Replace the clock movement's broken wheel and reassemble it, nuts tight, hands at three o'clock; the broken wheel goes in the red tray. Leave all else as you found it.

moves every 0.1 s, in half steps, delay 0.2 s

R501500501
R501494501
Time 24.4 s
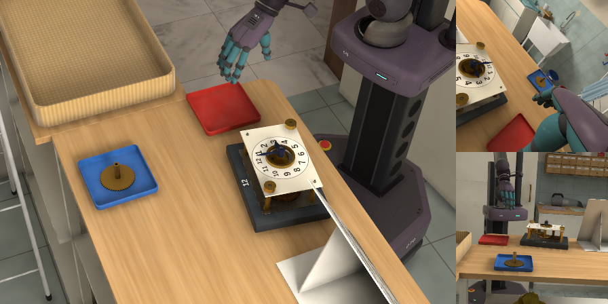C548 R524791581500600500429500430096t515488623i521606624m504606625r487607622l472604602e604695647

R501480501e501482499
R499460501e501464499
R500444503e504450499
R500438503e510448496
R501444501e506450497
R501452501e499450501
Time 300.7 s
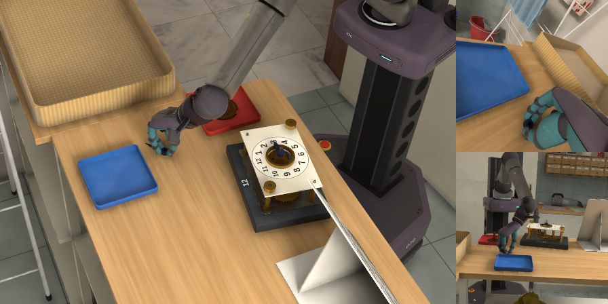C548 R475835555500600500415500552012t514533624i524558626m507560625r490540566l478539559e547729595

Rt502513496i499495498m500494498r500500497l501501497
R500496503r500500497
R501492501m500493497r500500497l500500498
R504478501r500500497l500500498
R514464497500496500500
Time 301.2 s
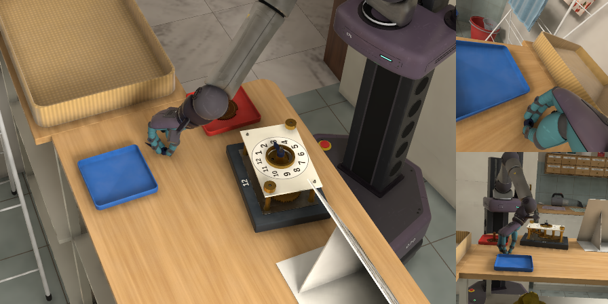C548 R475835555500600500415500552010t515535624i524558625m507561626r490540561l479540556e547729595

R539448488500486500500r500501497l500501498
R569440478500474500500
R594434469500464500500r500501498l500501498e551418519
R606432466500460500500
R611430463500458500500r499501498l500501498
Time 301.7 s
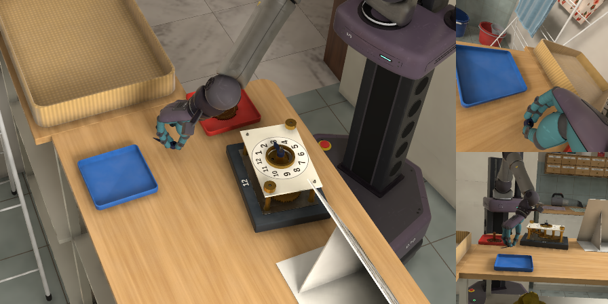C548 R485825552499600500409499541010t515535624i524558625m506561625r490541558l479541553e554717597

R613430465501458499500
R613432465501458499500
R613434465500458497500e558440535
R616440462499458499500e556448535
R618446462500458500500t500512496m500492497r500501500e553454532
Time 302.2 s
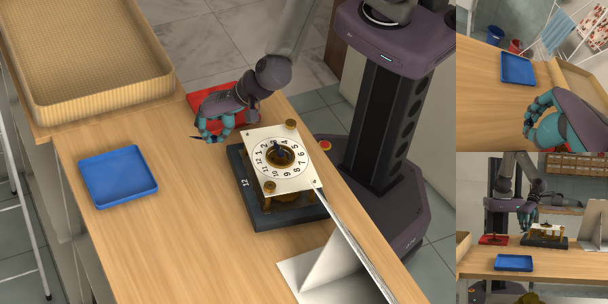C548 R510810543500600500401500510010t515535624i524558625m506561625r490542556l478542551e569700603

R623456460500460500500t500511496m500493497e551462525
R620466463500460500500e545468519
R604478468499466499500
R583490475500472497500
R551498485
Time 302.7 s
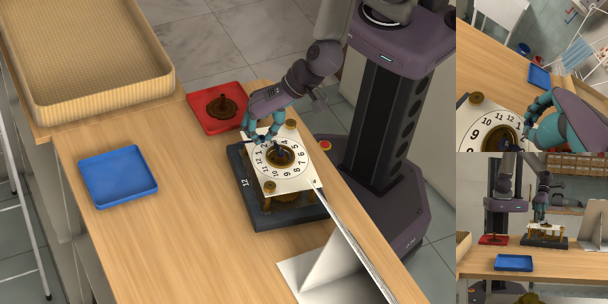C548 R535801535499600500402499480010t515535624i524558625m507561625r490543556l478542551e580692609

R523498494500492500500
hold
R500498503
hold
hold
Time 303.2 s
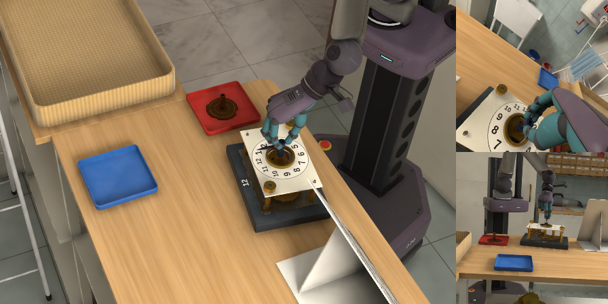C548 R542800532499600500404499472010t515535624i524558625m507561625r490543556l478542551e581691609

R501500504504504501500
R503502503506506503500
R503506503506506503500
R501510501
R500512503
R500514503
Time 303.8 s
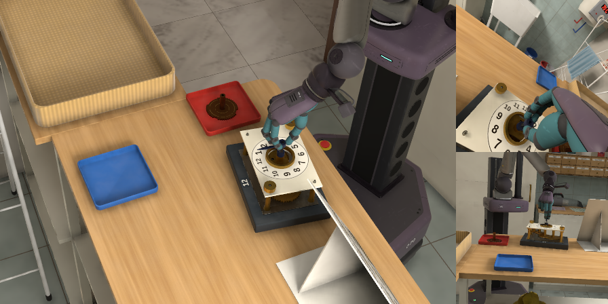C548 R542802533498600503403499475010t515535624i524558625m507561625r490543556l478542551e581692607

R500514503
R500512503
R500512503
R500512503
R500512503
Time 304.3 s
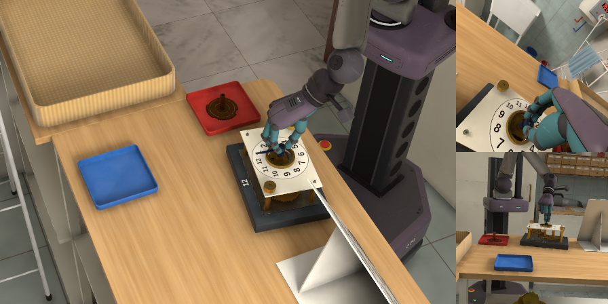C548 R542805533498600503403499475010t515535624i524558625m507561625r490543556l478542551e581693605

hold
hold
R500500503
hold
hold
Rt501506499i499498499m500496499
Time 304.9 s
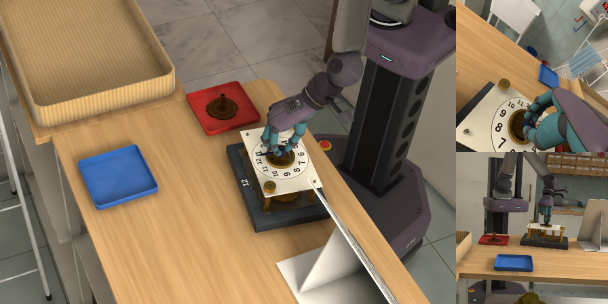C548 R542806533498600503403499475010t515534624i524558625m507560625r490543556l478542551e580694604

Rt500501500i500501500m500500501
Rt500498500i500502500m500502500
Rt500496499i500504500m500504499
Rt500492500i500509500m500507499r500499502l500499501
Rm500507500r500497503l501497503
Rm500504500r500498506l500499504
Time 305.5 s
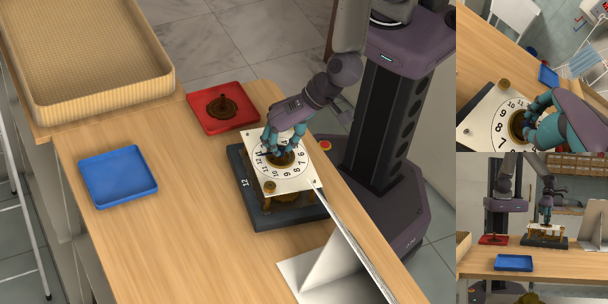C548 R542807533498600503403499475017t515531624i524562625m507564625r490543556l478542551e580694604

Rm500501500r500499504l500499503
R500490503l500501504
R500478503r500500502l501499504
R500460503r500500502l501499504
R500446503r500500502
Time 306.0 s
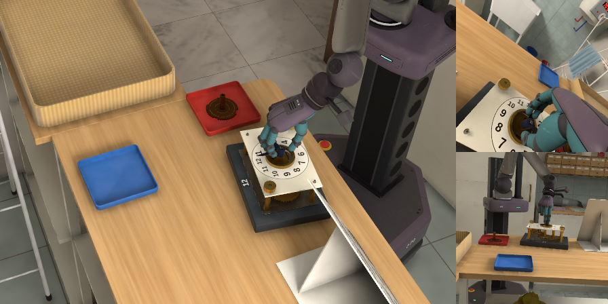C548 R542806533498600503403499475029t514525624i524569625m507569625r490540562l478540556e581693605

R499428504r500500502
R500410503r500500502
R500406503e519476544
R500420503e515482537
R500446503
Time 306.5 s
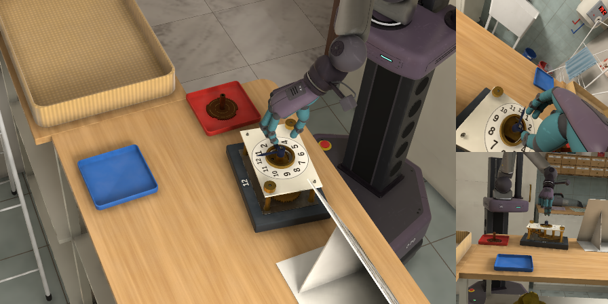C548 R542792533498600503403499475029t514525624i524569625m507569625r490540565l479539560e585688613

hold
hold
hold
hold
hold
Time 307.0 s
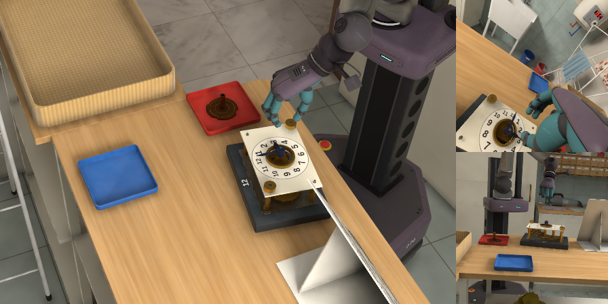C548 R542783533498600503403499475029t514525624i524569625m507569625r490540566l479539560e586687616

R499498504
hold
hold
hold
hold
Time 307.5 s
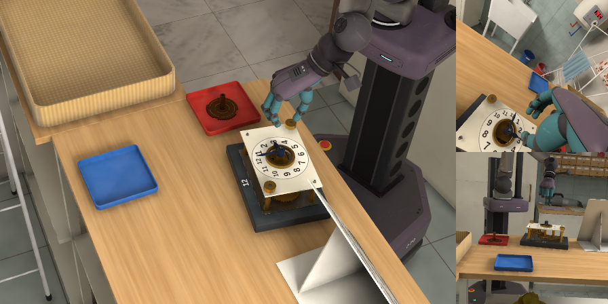C548 R542783533498600503403499475029t514525624i524569625m507569625r490540566l479539560e586687616

hold
hold
hold
hold
hold
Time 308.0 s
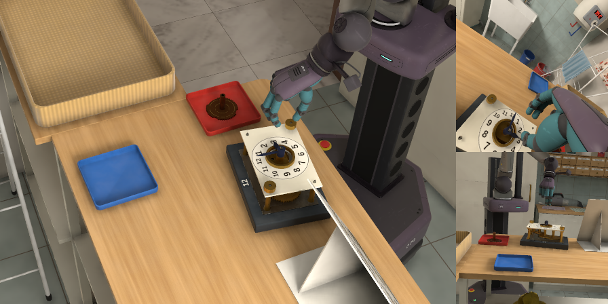C548 R542783533498600503403499475029t514525624i524569625m507569625r490540566l479539560e586687616

done
